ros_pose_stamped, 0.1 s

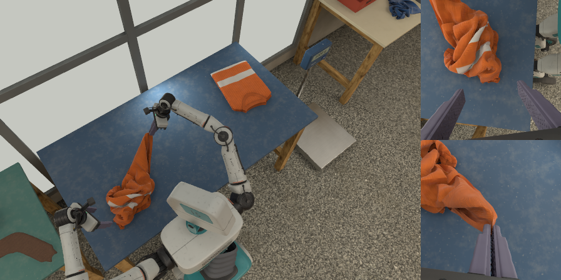R 609 -108 234, 16 36 -92, 92 -40 0, 3. L 363 313 259, 8 -33 -94, -97 -23 0, 90. Base. Camera -229 217 1684, 37 -32 -87, -62 -79 3
right_pose: {position: {x: 0.6091, y: -0.1078, z: 0.2340}, orientation: {x: -0.819, y: -0.537, z: -0.170, w: 0.109}}
right_gripper: {position: 0.0031}
left_pose: {position: {x: 0.3625, y: 0.3127, z: 0.2592}, orientation: {x: 0.774, y: -0.609, z: 0.137, w: 0.107}}
left_gripper: {position: 0.0900}
base: {forward: 0.0000, left: 0.0000, turn_left: 0.000}

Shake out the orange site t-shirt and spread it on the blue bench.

right_pose: {position: {x: 0.6070, y: -0.1328, z: 0.2510}, orientation: {x: -0.826, y: -0.525, z: -0.174, w: 0.110}}
right_gripper: {position: 0.0006}
left_pose: {position: {x: 0.3626, y: 0.3124, z: 0.2593}, orientation: {x: 0.774, y: -0.609, z: 0.137, w: 0.107}}
base: {forward: -0.0002, left: 0.0000, turn_left: 0.000}
